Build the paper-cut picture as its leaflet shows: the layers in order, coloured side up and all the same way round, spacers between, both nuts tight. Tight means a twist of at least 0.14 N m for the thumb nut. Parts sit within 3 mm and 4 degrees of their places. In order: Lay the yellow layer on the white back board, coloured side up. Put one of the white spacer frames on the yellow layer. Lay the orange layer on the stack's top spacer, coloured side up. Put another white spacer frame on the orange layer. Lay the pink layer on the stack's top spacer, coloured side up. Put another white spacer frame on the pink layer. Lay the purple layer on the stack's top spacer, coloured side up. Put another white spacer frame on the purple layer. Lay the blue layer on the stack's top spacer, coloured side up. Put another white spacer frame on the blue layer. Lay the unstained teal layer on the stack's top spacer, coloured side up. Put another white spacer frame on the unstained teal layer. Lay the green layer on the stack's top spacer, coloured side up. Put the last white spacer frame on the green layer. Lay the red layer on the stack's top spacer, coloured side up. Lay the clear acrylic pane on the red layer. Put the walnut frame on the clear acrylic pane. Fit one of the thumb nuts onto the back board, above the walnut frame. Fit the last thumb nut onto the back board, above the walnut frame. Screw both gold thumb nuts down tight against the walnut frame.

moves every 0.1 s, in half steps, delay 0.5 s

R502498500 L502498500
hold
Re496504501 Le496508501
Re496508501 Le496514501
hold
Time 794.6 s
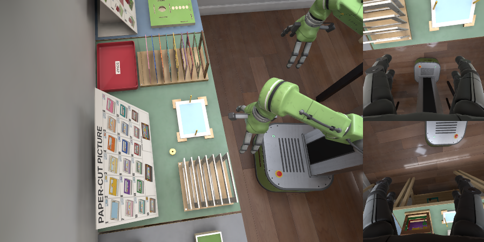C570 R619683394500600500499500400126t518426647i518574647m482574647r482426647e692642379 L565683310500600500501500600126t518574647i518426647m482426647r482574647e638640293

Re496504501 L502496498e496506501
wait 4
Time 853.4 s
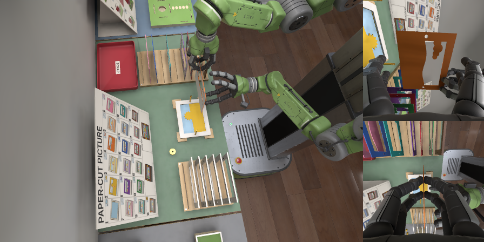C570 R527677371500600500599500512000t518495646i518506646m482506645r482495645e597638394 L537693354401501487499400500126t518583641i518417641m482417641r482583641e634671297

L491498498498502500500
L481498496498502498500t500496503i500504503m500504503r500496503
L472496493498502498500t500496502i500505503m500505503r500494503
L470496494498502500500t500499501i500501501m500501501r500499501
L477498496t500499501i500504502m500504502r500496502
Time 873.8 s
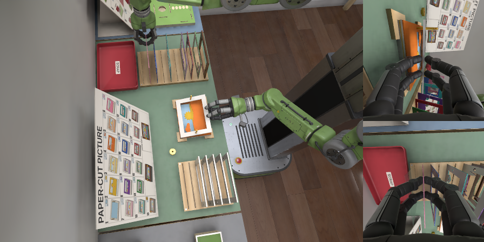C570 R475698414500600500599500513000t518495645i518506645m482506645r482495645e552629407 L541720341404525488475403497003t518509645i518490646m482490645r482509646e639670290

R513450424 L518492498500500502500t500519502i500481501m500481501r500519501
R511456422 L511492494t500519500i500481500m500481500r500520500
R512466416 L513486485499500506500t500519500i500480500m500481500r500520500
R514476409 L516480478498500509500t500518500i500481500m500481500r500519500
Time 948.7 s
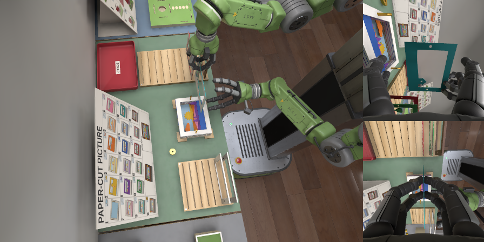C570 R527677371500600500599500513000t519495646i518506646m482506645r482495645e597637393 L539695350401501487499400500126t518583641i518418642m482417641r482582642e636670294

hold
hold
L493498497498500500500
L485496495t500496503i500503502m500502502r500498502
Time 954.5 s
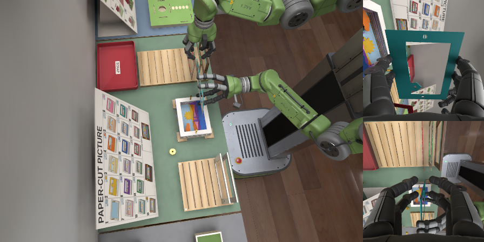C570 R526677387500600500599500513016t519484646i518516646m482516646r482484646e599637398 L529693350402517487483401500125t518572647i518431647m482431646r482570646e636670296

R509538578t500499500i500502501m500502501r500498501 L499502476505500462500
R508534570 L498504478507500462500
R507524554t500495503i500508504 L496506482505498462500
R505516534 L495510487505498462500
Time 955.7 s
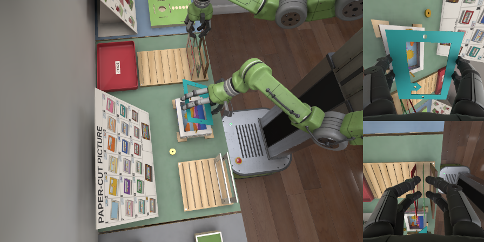C570 R528694421500600500599500513009t519487647i518512647m482512646r482488646e602645404 L527700338447585494416447489125t518572647i518431647m482431646r482570646e626666306

L495524493504500467500
L497528495504498471500
L500526498504498477500
L502518498501500485500
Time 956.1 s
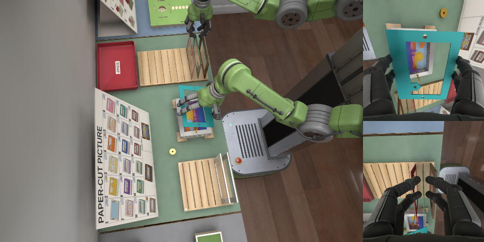C570 R528694421500600500599500513009t519487647i518512647m482512646r482488646e602645404 L526704336474596497404474488125t518572647i518431647m482431646r482570646e612663310

L502508498500500492500
hold
L502498500
hold
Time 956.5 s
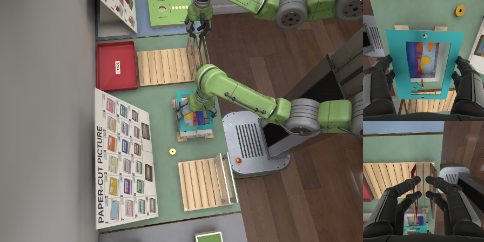C570 R528694421500600500599500513009t519487647i518512647m482512646r482488646e602645404 L526711335496600500401496487125t518572647i518431647m482431646r482570646e601659312

hold
L502504498
L500508498498500500500
L500512498496500501500
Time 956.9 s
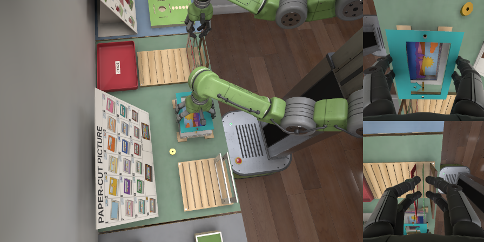C570 R528694421500600500599500513009t519487647i518512647m482512646r482488646e603645404 L526712335500600500401500487125t518572647i518431647m482431646r482570646e599658313

L502516500
L504520499498500500500
L502524500
L502530498
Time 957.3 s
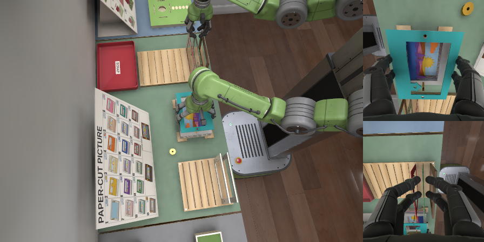C570 R528694421500600500599500513009t519487647i518512647m482512646r482488646e602645404 L525713335500600499401500487125t518572647i518431647m482431646r482570646e599659313

L502534498i500529505m500529505r500465505
L504528499
L504518499t500488503i500522504m500522504r500474504
L504510499t500496501i500507502m500508502r500491502
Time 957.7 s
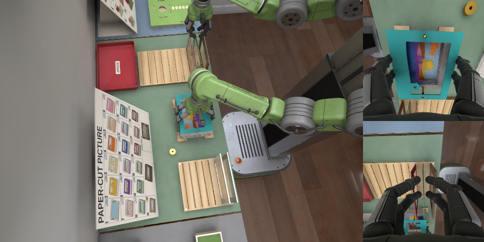C570 R528694421500600500599500513009t519487647i518512647m482512646r482488646e602645404 L525717335500600497401499487125t518572647i518431647m482431646r482571646e599659313

Lt500501500i500499500m500499500r500501500
Lt500501500i500499500r500501500
Lt500501500i500499500m500499500r500501500
Lt500502500i500498501m500498501r500501501
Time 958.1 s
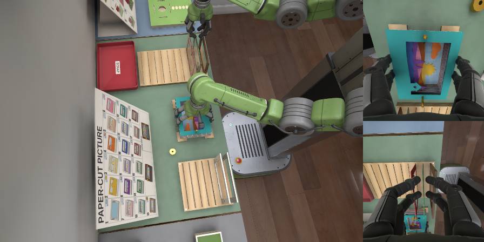C570 R528694421500600500599500513009t519487647i518512647m482512646r482488646e602645404 L525723335499600498401499487125t518572647i518431647m482431646r482570646e599660313

Lt500505498i500494499m500494499r500506499
Lt500506497i500493498m500493498
Lt500503498
hold
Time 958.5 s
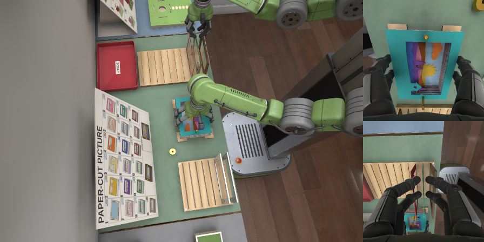C570 R528694421500600500599500513009t519487647i518512647m482512646r482488646e602645404 L525724335500600498401499487126t518574646i518428646m482428646r482574645e599661313

Lt500499500i500499499m500499499
hold
hold
hold
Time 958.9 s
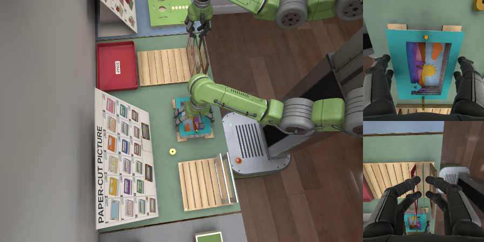C570 R528694421500600500599500513009t519487647i518512647m482512646r482488646e602645404 L526724335500600498401499487126t518580644i518422645m482422645r482579644e600661313

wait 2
L502494498
L502488498502500500500t500497502i500504502m500503502r500495502
L501472496504500499500t500491503i500509503m500508503r500490503
L502456489504500499500t500488502i500513502m500512502r500487502
L508444478t500491501m500511501r500489501
L512436467502500500500i500511500m500511500r500489500
L519434451i500512500m500512500r500488500
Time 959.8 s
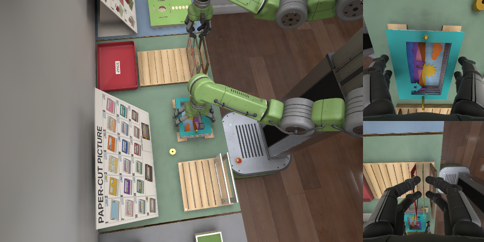C570 R528694421500600500599500513009t519487647i518512647m482512646r482488646e602645404 L526723335500600498401499487126t518579644i518421644m482421644r482579644e600660313

L526434438t500497500i500512500m500513500r500488500
L531436431t500491500i500512500m500513500r500488500
L531440431t500489500i500512500m500513500r500488500
L529448433t500490500i500512500m500513500r500488500
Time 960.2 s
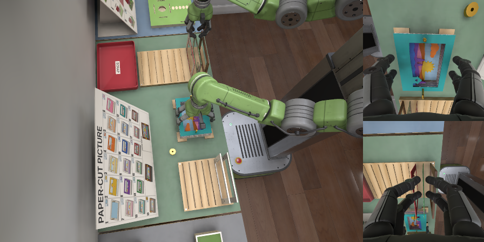C570 R528694421500600500599500513009t519487647i518512647m482512646r482488646e602645404 L526713332500600500401500487116t518567647i518434646m482434646r482565647e601659311

L527456433t500491500i500512500m500513500r500488500
L529470431t500491500i500512500m500512500r500488500
L528486427t500490500i500512500m500512500r500488500
L525498430t500490500i500512500m500512500r500488500
